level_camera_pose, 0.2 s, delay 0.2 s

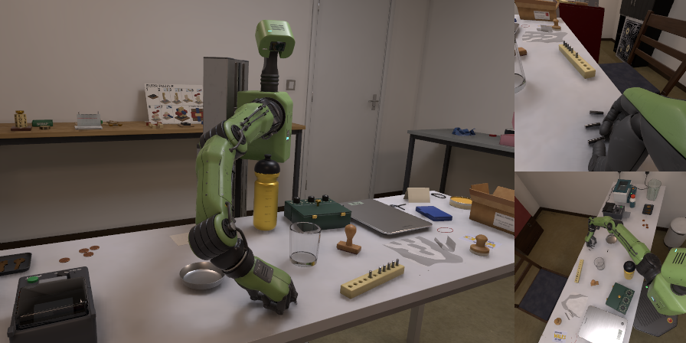R 46 456 717, 5 91 42, 98 4 -21, 3, tips 18 33 106, 19 60 107, 6 43 74, -10 40 66. Base. Camera 1196, 1 24 97, 100 -4 0
R512614429505591542598504479003t500500500i500500500m500500500r500500500 B500500500

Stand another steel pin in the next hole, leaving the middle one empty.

R511615429506591541597504478004i500502501
